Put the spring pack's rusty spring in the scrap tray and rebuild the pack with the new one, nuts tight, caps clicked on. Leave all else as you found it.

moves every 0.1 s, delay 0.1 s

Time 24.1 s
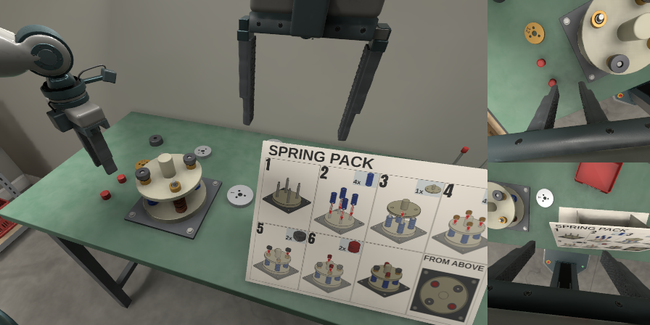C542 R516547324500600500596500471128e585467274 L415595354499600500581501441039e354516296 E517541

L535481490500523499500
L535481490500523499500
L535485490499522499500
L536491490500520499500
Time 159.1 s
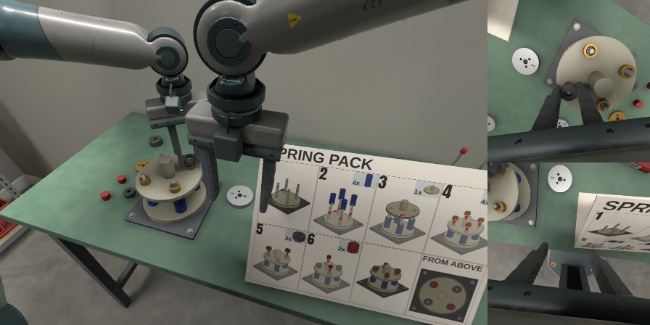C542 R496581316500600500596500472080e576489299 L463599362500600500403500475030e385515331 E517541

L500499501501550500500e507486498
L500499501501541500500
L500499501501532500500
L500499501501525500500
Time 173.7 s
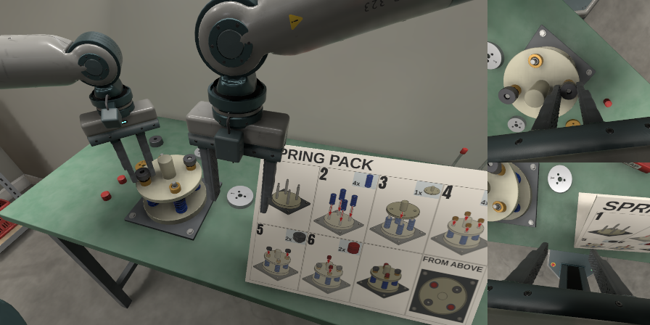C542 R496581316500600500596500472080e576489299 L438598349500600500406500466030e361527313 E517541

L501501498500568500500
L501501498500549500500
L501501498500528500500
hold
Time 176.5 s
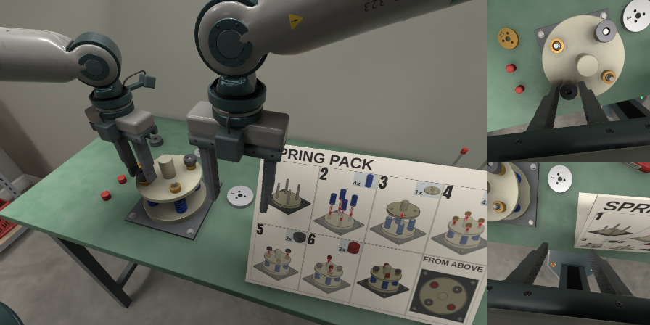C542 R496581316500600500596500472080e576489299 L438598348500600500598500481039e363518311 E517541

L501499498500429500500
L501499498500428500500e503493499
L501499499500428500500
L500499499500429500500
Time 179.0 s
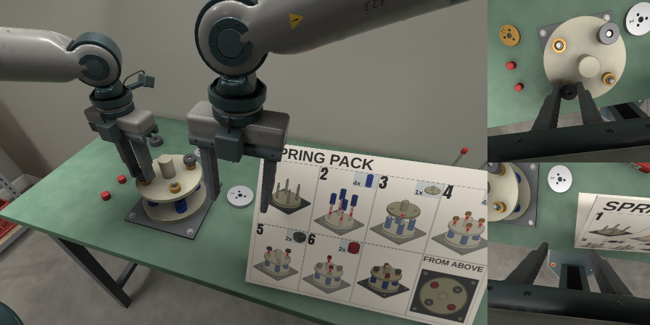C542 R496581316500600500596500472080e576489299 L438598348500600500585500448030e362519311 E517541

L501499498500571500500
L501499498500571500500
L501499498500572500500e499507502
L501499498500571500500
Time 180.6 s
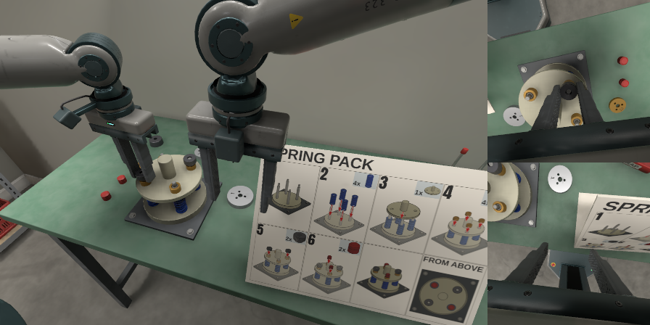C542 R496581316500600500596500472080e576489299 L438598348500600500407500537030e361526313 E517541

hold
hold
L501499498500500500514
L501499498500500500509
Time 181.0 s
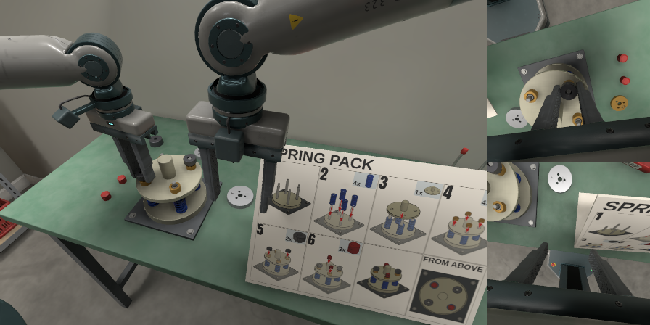C542 R496581316500600500596500472080e576489299 L438598348500600500408500539030e361526313 E517541

hold
hold
L500499499500487500500
L500498499500465500500
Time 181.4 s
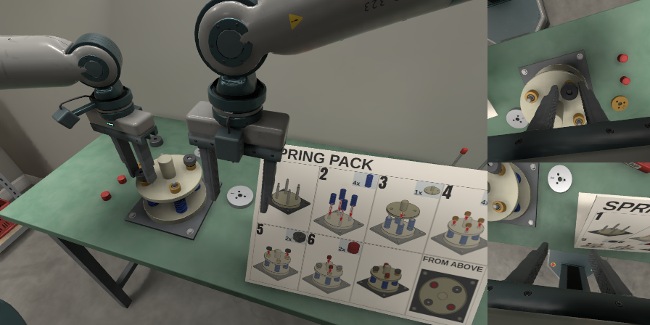C542 R496581316500600500596500472080e576489299 L438598348500600500408500539039e361526313 E517541

L501498499500445500500e501497500
L501498499500434500500
L501499499500430500500
L500499499500429500500e502496500
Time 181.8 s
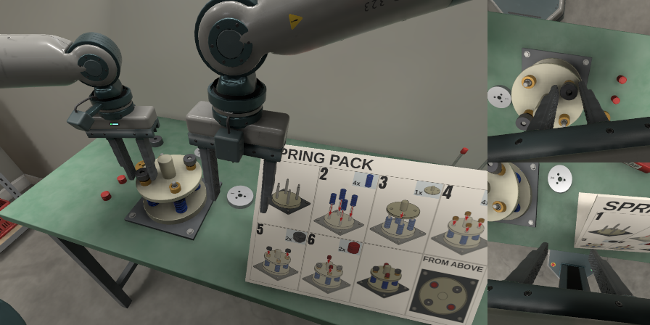C542 R496581316500600500596500472080e576489299 L438598348500600500402500480039e361525312 E517541

L501499499500429500500
L501499498500429501500e502497502
L501499499500429501500
L500499499500429501500
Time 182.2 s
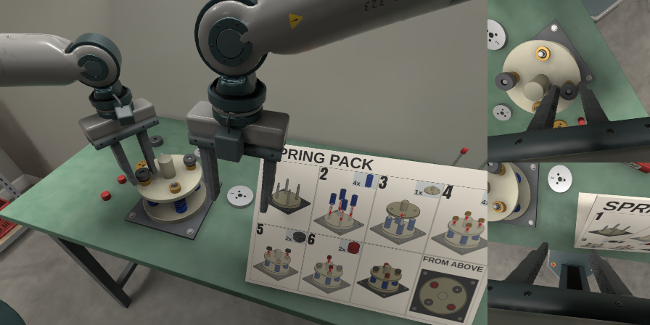C542 R496581316500600500596500472080e576489299 L438598348500600500447500415039e361523312 E517541

L500499499500429500500e501495499
L500498498500429500500
L501498498500429500500
L501498499500429500500e502494500
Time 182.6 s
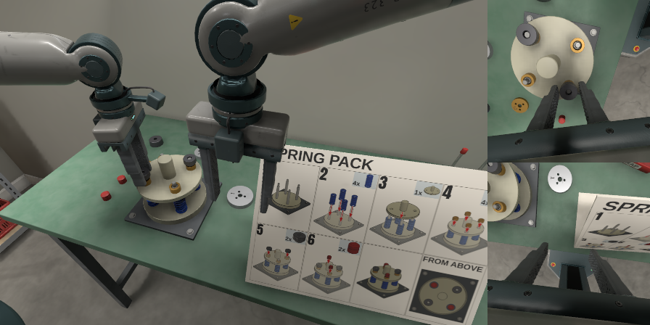C542 R496581316500600500596500472080e576489299 L438598348500600500525500403039e362521312 E517541

L501499499500429500500
L501499499500428500500
L500499499500428500500e502494499
L501499498500429500500
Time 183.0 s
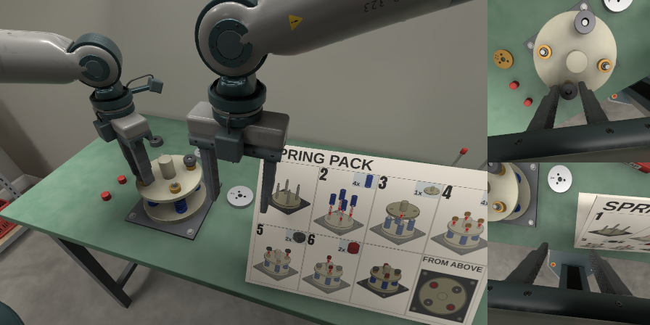C542 R496581316500600500596500472080e576489299 L438598348500600500588500452039e362519311 E517541

L501499498500429500500e502495499
L501499498500429500500
L501499499500429500500e502493499
L500498499500429500500
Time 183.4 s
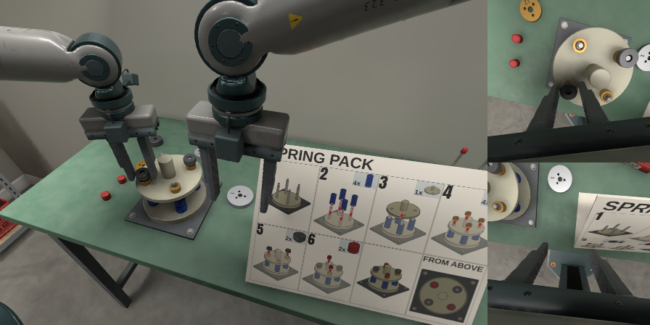C542 R496581316500600500596500472080e576489299 L438598348500600500598500522039e363517311 E517541

L500499499500429500500e503492499
L500499499500429500500
L501499499500441500500e503493500
L501498499500462500500
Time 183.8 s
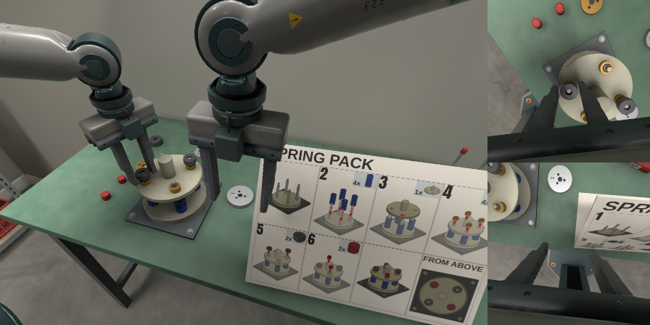C542 R496581316500600500596500472080e576489299 L438598348500600500551500586039e364514310 E517541

hold
hold
L501499499501499500460
hold
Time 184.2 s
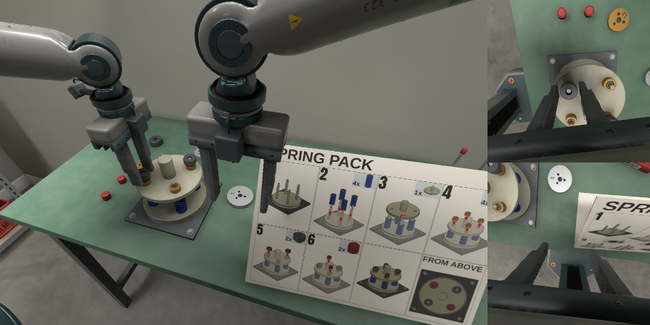C542 R496581316500600500596500472080e576489299 L438598348500600500520500598039e364513310 E517541

hold
hold
L501499498500513500500
L501499498500534500500
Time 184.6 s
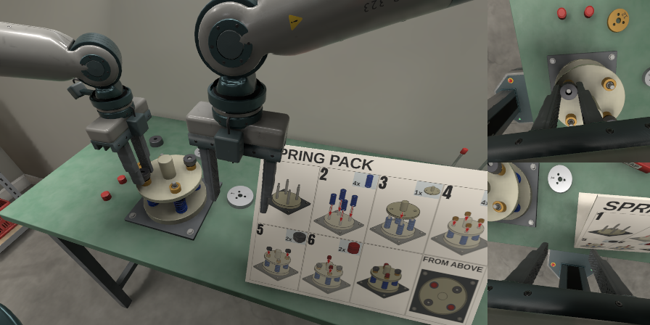C542 R496581316500600500596500472080e576489299 L438598348500600500520500598031e364513310 E517541

L501499498500555500500e498510503
L501499498500566500500
L501499498500570500500
L501499498500571500500e498511504
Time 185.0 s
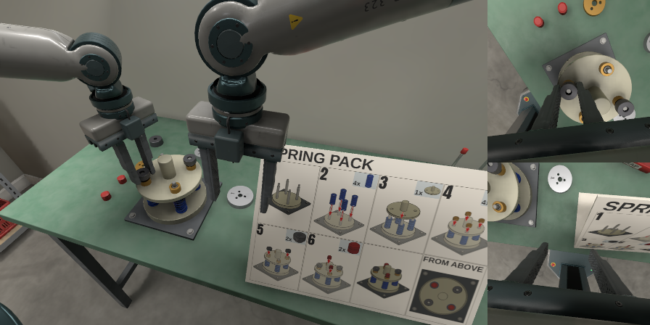C542 R496581316500600500596500472080e576489299 L438598348500600500571500570031e363515310 E517541

L501499498500571500500
L501499498500571500500
L501499498500571500500e498509503
L501499498500572500500
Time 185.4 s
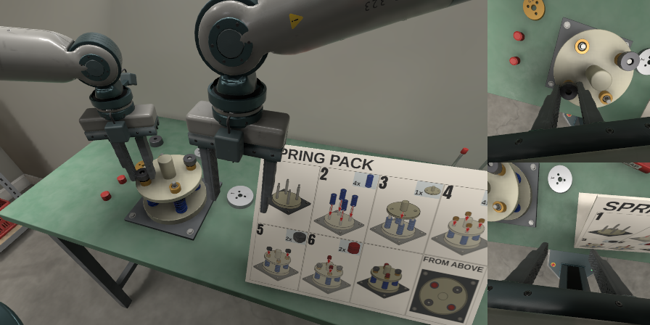C542 R496581316500600500596500472080e576489299 L438598348500600500600500506031e363517311 E517541

L501499498500572500500
L501499498500572500500e499509503
L501499498500571500500
L501499498500571500500
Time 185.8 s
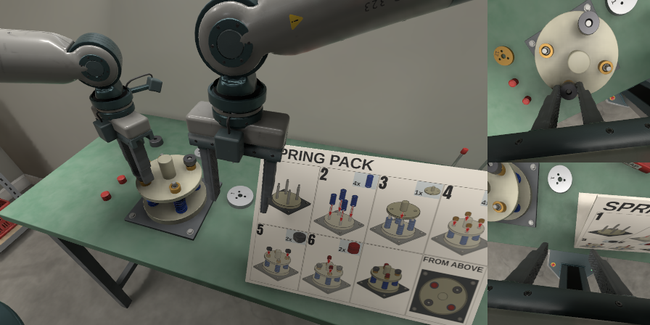C542 R496581316500600500596500472080e576489299 L438598348500600500573500431031e362520311 E517541

L501499498500571500500
L501499498500571500500e498508502
L501499498500571500500
L501499498500571500500
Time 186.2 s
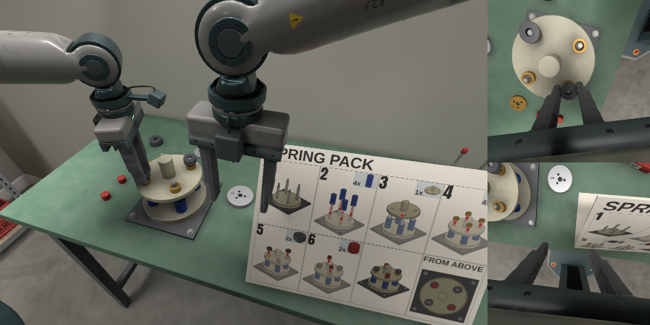C542 R496581316500600500596500472080e576489299 L438598348500600500490500401031e362522312 E517541

L501499498500572500500e499507502
L501499498500572500500
L501499498500571500500
L501499498500571500500e499506502
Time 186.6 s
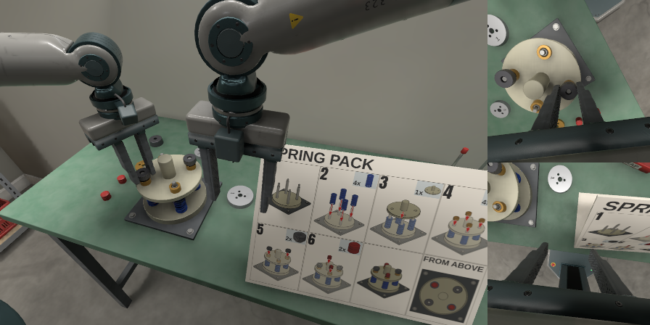C542 R496581316500600500596500472080e576489299 L438598348500600500420500440031e361524312 E517541

L501499498500571500500
L501499498500571500500
L501499498500559500500e499506502
L501499498500538500500
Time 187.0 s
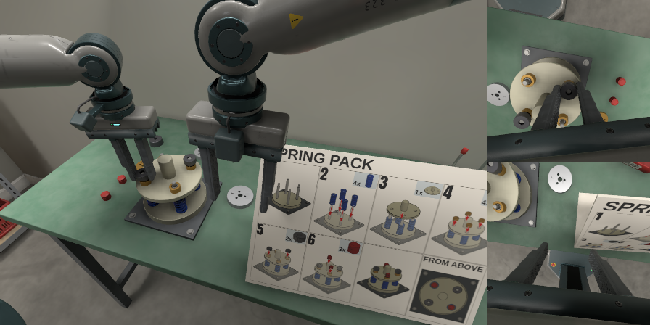C542 R496581316500600500596500472080e576489299 L438598348500600500400500506031e361525313 E517541

hold
hold
hold
hold
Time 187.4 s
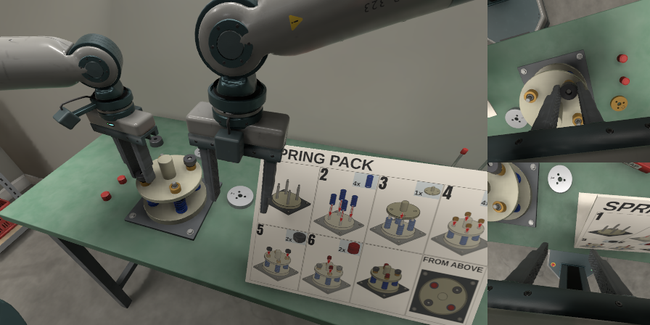C542 R496581316500600500596500472080e576489299 L438598348500600500408500539031e361527313 E517541

L501499498500500500514
L501499498500499500509
hold
hold
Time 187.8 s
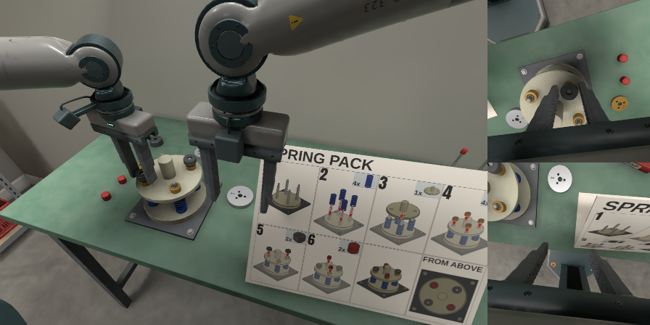C542 R496581316500600500596500472080e576489300 L438599348500600500408500538040e361527313 E517541

L500499499500496500500
L500499499500477500500e502490498
L500499499500455500500
L501498499500438500500
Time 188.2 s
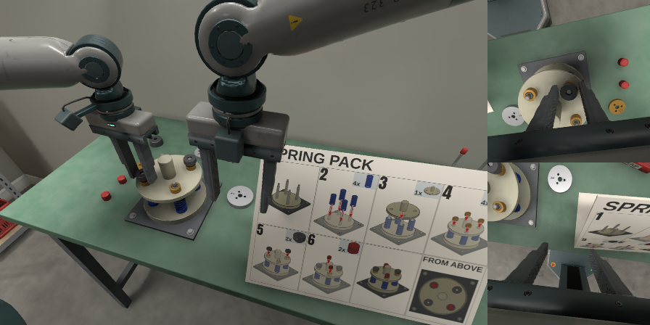C542 R496581316500600500596500472080e576489299 L438599348500600500402500519040e361524312 E517541

L501498499500431500500e502492499
L501499499500429500500
L501499499500428500500
L501499499500428500500e503494500
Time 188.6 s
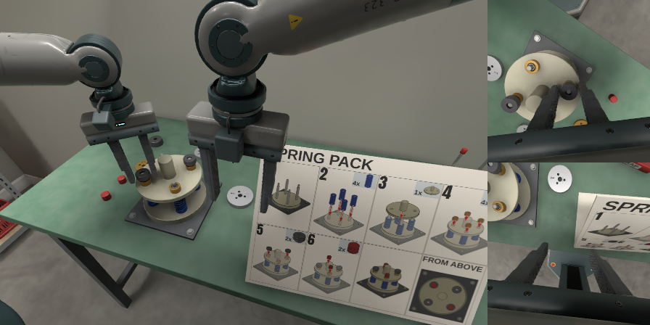C542 R496581316500600500596500472080e576489299 L438599348500600500418500442040e362522312 E517541

L501498499500428501500
L500499498500428501500e502495500
L500499499500428500500
L500499498500428500500
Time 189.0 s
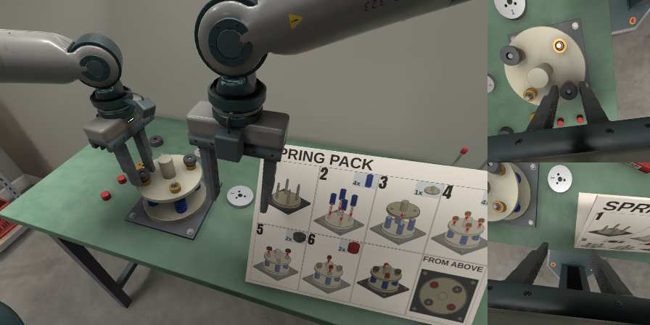C542 R496581316500600500596500472080e576489299 L438598348500600500477500403040e362520311 E517541

L501499499500429500500e503493500
L501498499500429500500
L501499499500429500500
L501499499500428500500e502492499
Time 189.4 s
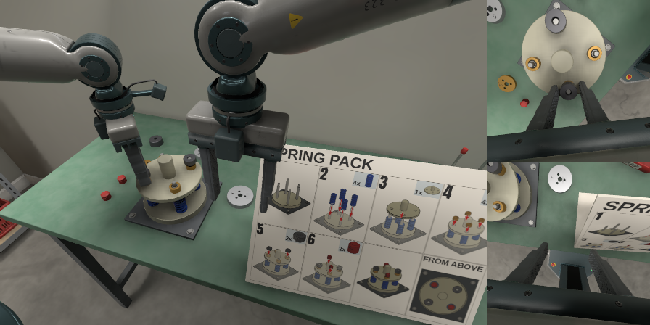C542 R496581316500600500596500472080e576489299 L438598348500600500555500417040e363517311 E517541

L501499498500428500500
L500499498500428500500e504493500
L500498498500428500500
L501499499500428500500
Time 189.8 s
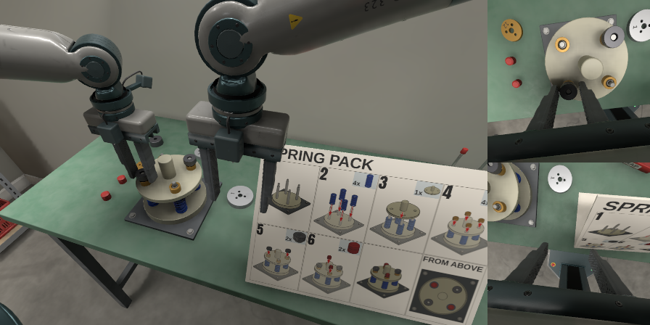C542 R496581316500600500596500472080e576489299 L438598348500600500600500494040e364514310 E517541

L501498499500428500500e504490499
L501499499500428500500
L500499498500432500500
L500499499500451500500
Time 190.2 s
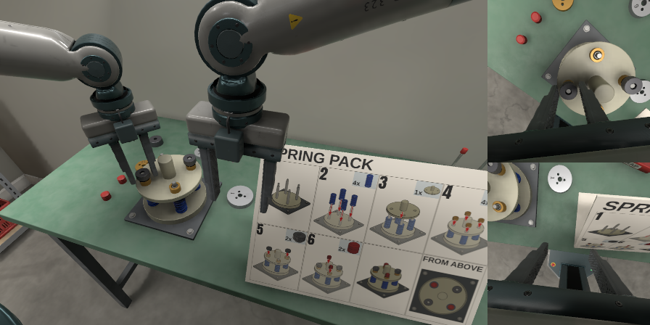C542 R496581316500600500596500472080e576489299 L438598348500600500579500562040e365511310 E517541

hold
hold
L501499499500498500460
hold
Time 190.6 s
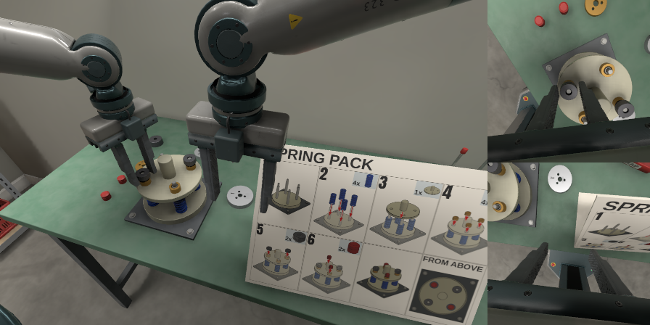C542 R496581316500600500596500472080e576489299 L438598348500600500555500584040e366508309 E517541

hold
hold
L501498498500504500500
L501499498500522500500e497508502
L501499498500544500500
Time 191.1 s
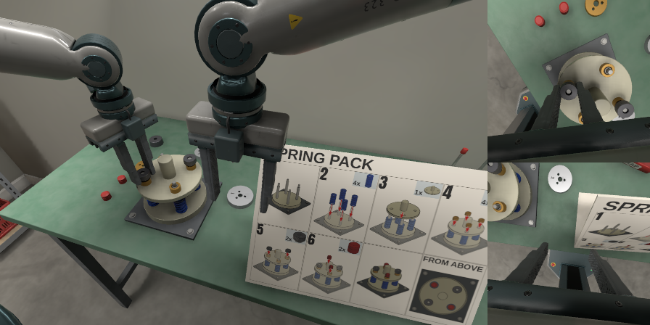C542 R496581316500600500596500472080e576489299 L438598348500600500555500583030e366508309 E517541

L501499498500561500500
L501499498500568500500e496513504
L501499498500570500500
L501499498500570500500
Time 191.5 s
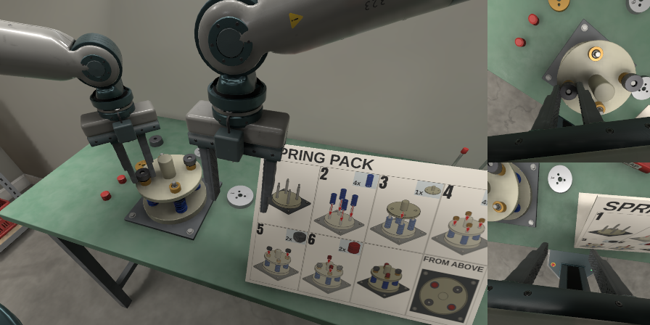C542 R496581316500600500596500472080e576489299 L438598348500600500595500531030e364512310 E517541

L501499498500570500500e495512503
L501499498500570500500
L501499498500570500500
L501499498500571500500
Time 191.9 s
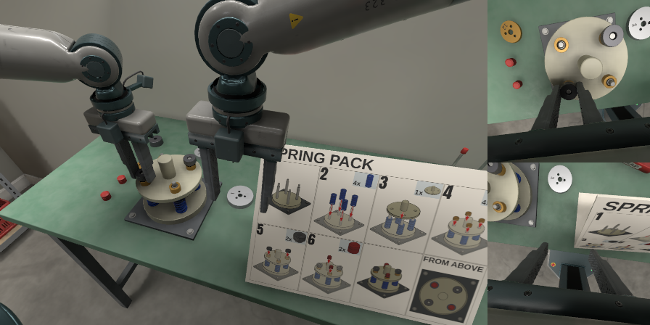C542 R496581316500600500596500472080e576489299 L438599348500600500588500453030e363516310 E517541

L501499498500571500500e498510503
L501499498500571500500
L501499498500570500500
L501499498500570500500e498510503
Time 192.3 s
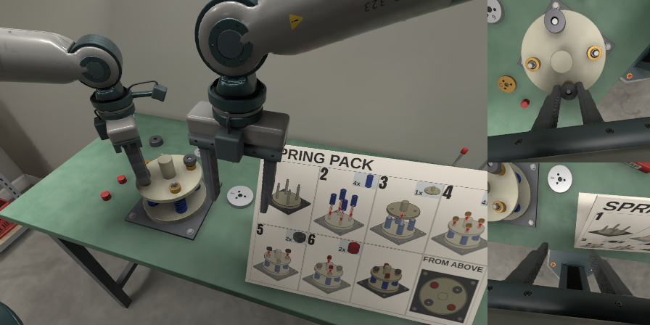C542 R496581316500600500596500472080e576489299 L438599348500600500526500404030e363518311 E517541

L501499498500570500500
L501499498500570500500
L501499498500570500500
L501499498500570500500e498508502
